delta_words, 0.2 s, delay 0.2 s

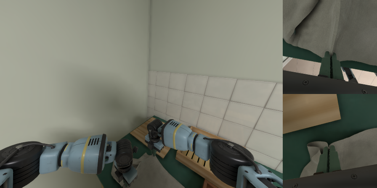R 78 564 435, 0 100 0, 72 0 -69, 2. L -73 564 285, -1 100 0, 73 0 -69, 2. Base. Head 0 20. Camera 1440, 0 34 94, 100 0 0

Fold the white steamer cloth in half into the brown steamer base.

R right 4 up 93 near 19 cw 3 tipright 1 close 2 L left 2 up 90 near 10 cw 2 close 2 B500500500
